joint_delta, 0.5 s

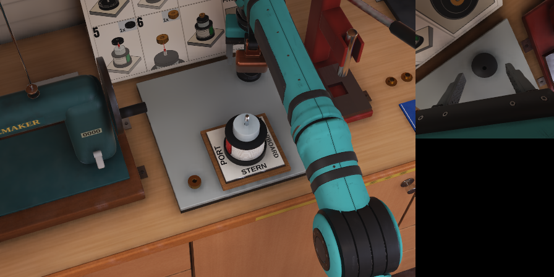R joints -5 28 63 0 89 -163, 931 76 68, 0 0 -100, -20 -98 0, 78. Camera -4 323 1222, 54 -8 -84, -17 -99 -1

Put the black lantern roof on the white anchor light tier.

R499500517499482504500
